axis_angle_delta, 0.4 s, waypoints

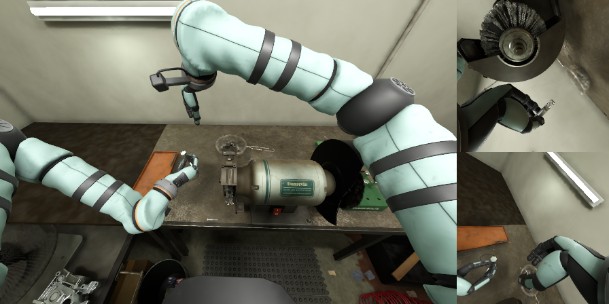R 455 103 344, 0 -1 -100, 89 46 -1, 28, tips 13 19 105, 18 59 106, 4 60 105. L 454 151 183, 97 22 -13, -24 94 -26, 4, tips 14 -30 104, 19 -47 106, 3 -47 105. Base. Head 2 40. Camera 103 4 549, 73 2 -68, 3 -100 0

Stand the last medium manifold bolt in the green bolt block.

right position: 1.2 5.1 -3.0; rotation: 0.38 -0.19 -0.91 1.5; thumb: 0.0 0.0 0.0; index: 0.0 0.0 0.0
left position: 1.0 1.4 3.8; rotation: 0.97 -0.19 -0.14 15.2; gripper: 0.0; thumb: 0.0 -1.6 -0.6; index: -0.2 1.1 -0.4; middle: 0.1 0.7 -0.4
base: 0.0 0.0 0.0
